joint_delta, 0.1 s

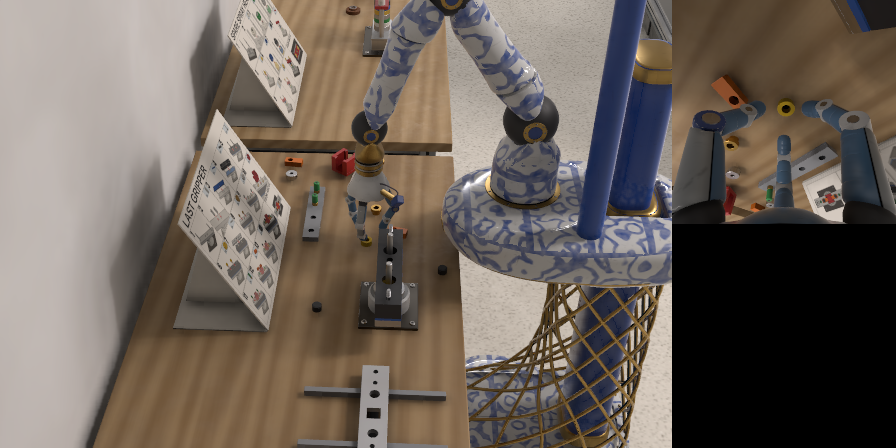R joints -5 27 2 133 -2 20 -7, 391 38 897, 1 0 -100, 96 26 1, 48, tips 0 -32 147, 28 16 146, -28 16 146. Torso joints 595. Base. Camera 319 1696 2142, 7 -80 -60, -100 -7 -2

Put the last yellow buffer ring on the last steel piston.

R499505499500500495501498t500502500i498499500m502499500
